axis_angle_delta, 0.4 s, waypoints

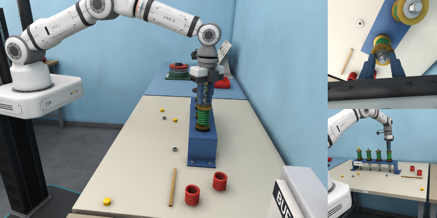R 785 70 216, 0 0 -100, 67 74 0, 28. Base. Camera 928 -724 507, -32 87 -38, 94 35 1

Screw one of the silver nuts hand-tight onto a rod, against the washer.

position: 0.0 0.0 0.0; rotation: 0.00 0.00 1.00 51.5
base: 0.0 0.0 0.0
